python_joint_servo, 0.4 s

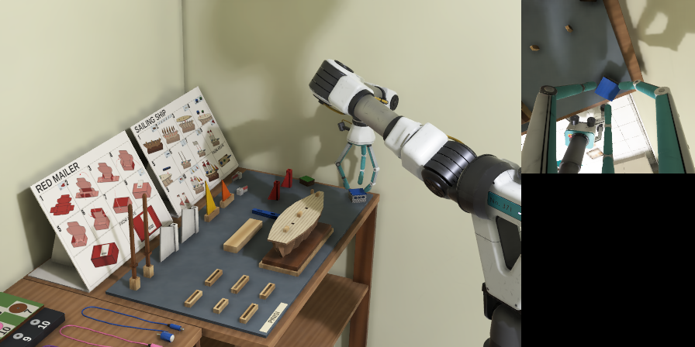R joints 150 66 61 93 70 65 -139, -174 -774 58, 0 0 -100, -93 36 0, 51, tips 0 -33 199, 26 15 199, -29 16 199. Torso joints 307. Base. Camera 1321 961 1118, -50 -76 -41, -84 54 1
arm.servo_j([2.625, 1.152, 1.070, 1.625, 1.223, 1.139, -2.431])
arm.gripper.move(0.051)
arm.move_thumb(0.000, -0.033, 0.199)
arm.move_index(0.026, 0.015, 0.199)
arm.move_middle(-0.029, 0.016, 0.199)
torso.move(0.307)
base.move(0.000, 0.000, 0.000)

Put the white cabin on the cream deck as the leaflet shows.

arm.servo_j([2.626, 1.157, 1.084, 1.624, 1.226, 1.121, -2.425])
arm.gripper.move(0.058)
arm.move_thumb(0.000, -0.036, 0.199)
arm.move_index(0.031, 0.018, 0.199)
arm.move_middle(-0.030, 0.017, 0.200)
